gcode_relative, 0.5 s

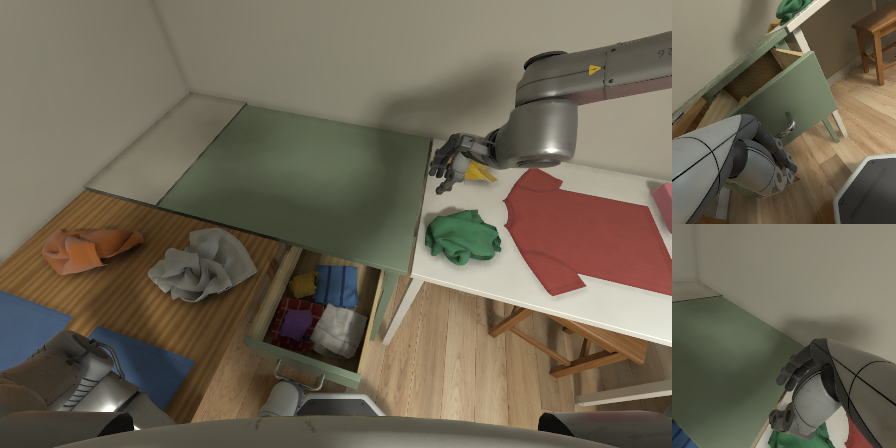R 571 -220 1064, 2 26 -97, 100 -9 0, 34, tips 14 25 134, 25 76 135, 7 76 135, -11 76 132. L 194 102 664, 2 -1 -100, -96 28 -2, 0, tips 18 -46 133, 26 -54 135, 6 -50 133, -11 -55 131. Base. Head 0 53. Camera 126 0 1504, 60 0 -80, 0 -100 0

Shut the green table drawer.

T2 G91 G1 X34.0 Y-10.4 Z-0.2 A-0.7 B-2.5 C-0.2 S0.3
T2 M100 (thumb) -0.9 10.1 4.0
T2 M100 (index) 1.6 -5.9 2.5
T2 M100 (middle) 0.0 -3.0 1.5
